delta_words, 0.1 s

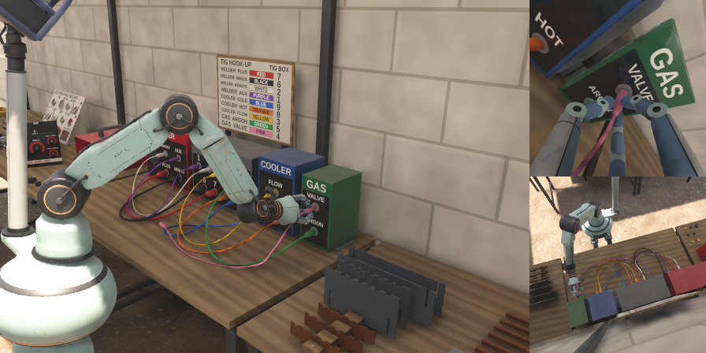R 142 631 1480, 68 29 68, 71 -48 -51, 13, tips 0 -14 147, 13 7 148, -13 8 148. Base. Camera 782, 0 33 94, 100 -1 0

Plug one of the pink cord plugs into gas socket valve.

R right 2 up 1 away 3 close 6t500524483i469482473m531482473 B500500500
